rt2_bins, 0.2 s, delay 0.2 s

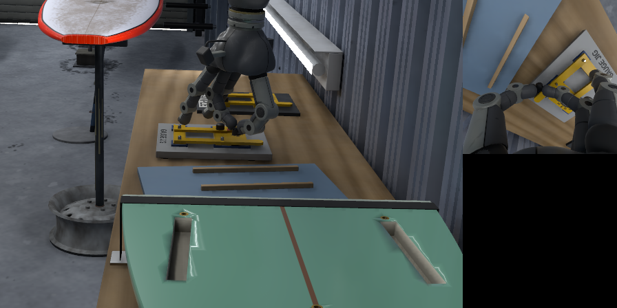R 525 384 57, -3 4 -100, -68 73 5, 8, tips 0 -18 158, 30 101 173, 0 14 160, -30 105 172. Camera 467 -882 414, 4 95 -30, 100 -3 5

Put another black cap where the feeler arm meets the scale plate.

0 124 133 125 129 129 134 255 128 128 128 128 128 128 128 128 128 128 128 128
